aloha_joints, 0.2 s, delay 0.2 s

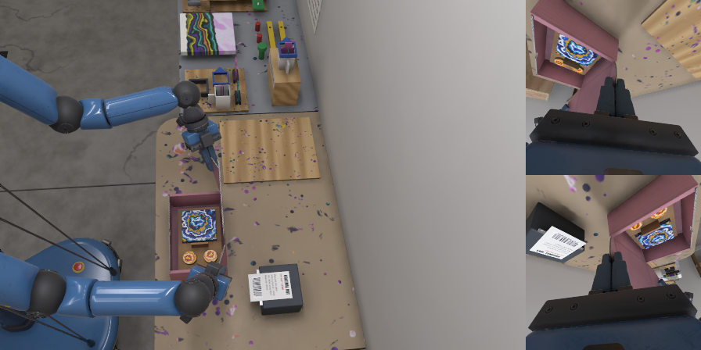R joints 9 23 77 33 -87 -68, 631 -174 159, 28 51 -81, -88 48 0, 6. L joints 6 24 75 33 -86 -68, 636 150 159, 26 -52 -81, 90 44 0, 6. Torso joints 797. Base. Camera 610 -593 1372, 12 50 -86, 99 -12 7
[0.103, 0.420, 1.317, 0.581, -1.504, -1.186, 0.07, 0.149, 0.398, 1.349, 0.584, -1.514, -1.186, 0.07, 0.797, 0.000, 0.000, 0.000]

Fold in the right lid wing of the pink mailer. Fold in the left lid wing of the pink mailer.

[0.018, 0.253, 1.559, 0.430, -1.348, -0.764, 0.04, 0.064, 0.236, 1.586, 0.427, -1.360, -0.756, 0.04, 0.797, 0.000, 0.000, 0.000]
